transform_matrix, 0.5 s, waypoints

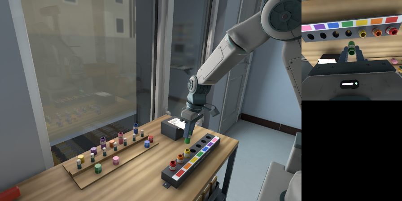R 19 -425 112, 0 -11 -99, 100 0 0, 23. Base. Camera 610 -119 485, -70 -63 -33, -67 74 2
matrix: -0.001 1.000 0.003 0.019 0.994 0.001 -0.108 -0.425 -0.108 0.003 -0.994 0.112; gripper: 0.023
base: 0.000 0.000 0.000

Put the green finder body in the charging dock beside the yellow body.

matrix: -0.001 1.000 -0.001 0.010 0.995 0.001 -0.102 -0.396 -0.102 -0.001 -0.995 0.088; gripper: 0.013
